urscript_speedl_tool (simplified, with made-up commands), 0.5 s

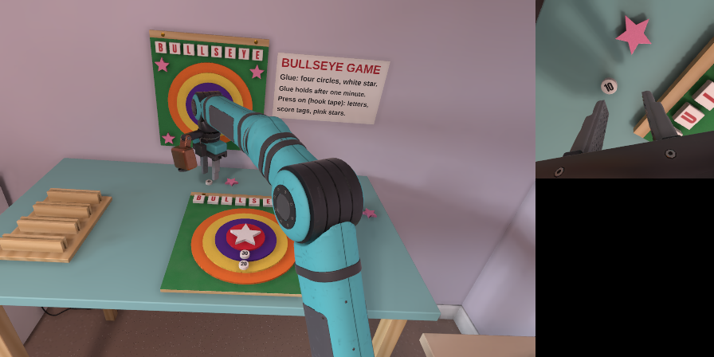R -146 545 913, 0 100 0, 75 0 -66, 43. Camera 600, 4 52 86, 100 -8 0

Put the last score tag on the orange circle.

speedl(in_tool([0.006, -0.013, 0.022, 0.01, 0.00, -0.11]), a=5)
rq_move(156)
